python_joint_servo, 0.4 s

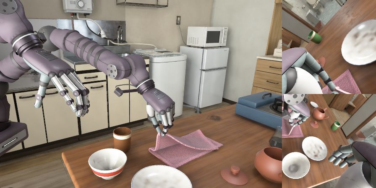R joints -27 10 4 112 -52 45 58, 576 -77 243, 0 0 -100, 100 0 0, 114, tips 15 -24 137, 21 109 141, 4 109 141, -13 110 136, -28 111 118. L joints -6 48 9 68 -29 29 -16, 816 126 98, 17 13 -98, -80 59 -6, 0, tips 14 -32 140, 15 -47 142, 7 -36 75, -9 -33 64, -22 -32 58. Torso joints 332. Camera 893 -524 442, -22 93 -30, 97 23 1
right.servo_j([-0.470, 0.178, 0.073, 1.947, -0.905, 0.783, 1.011])
right.gripper.move(0.114)
right.move_thumb(0.015, -0.024, 0.137)
right.move_index(0.021, 0.109, 0.141)
right.move_middle(0.004, 0.109, 0.141)
right.move_ring(-0.013, 0.110, 0.136)
right.move_little(-0.028, 0.111, 0.118)
left.servo_j([-0.105, 0.840, 0.157, 1.181, -0.512, 0.509, -0.280])
left.gripper.move(0.000)
left.move_thumb(0.014, -0.032, 0.140)
left.move_index(0.015, -0.047, 0.142)
left.move_middle(0.007, -0.036, 0.075)
left.move_ring(-0.009, -0.033, 0.064)
left.move_little(-0.022, -0.032, 0.058)
torso.move(0.332)

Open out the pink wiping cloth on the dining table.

right.servo_j([-0.469, 0.179, 0.073, 1.946, -0.906, 0.782, 1.012])
left.servo_j([-0.063, 0.718, 0.152, 1.316, -0.439, 0.526, -0.240])
left.move_thumb(0.018, -0.062, 0.128)
left.move_index(0.022, -0.015, 0.123)
left.move_middle(0.007, -0.036, 0.068)
left.move_ring(-0.009, -0.034, 0.060)
left.move_little(-0.022, -0.033, 0.053)
